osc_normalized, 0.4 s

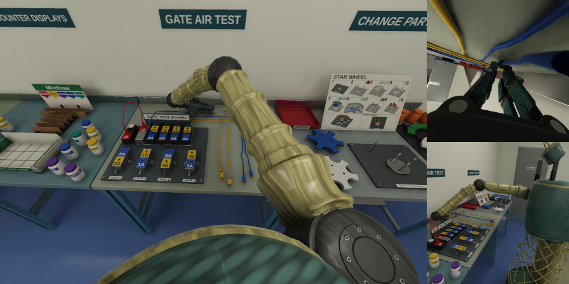R 897 -469 37, -26 -87 -42, 96 -29 1, 13. Base. Head -30 46. Camera 120 -41 670, 60 -35 -72, -50 -87 0

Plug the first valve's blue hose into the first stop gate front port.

[0.000, 0.006, 0.071, 0.056, -0.016, -0.014, 1.00, 0.000, 0.000, 0.000, 0.000, 0.000]
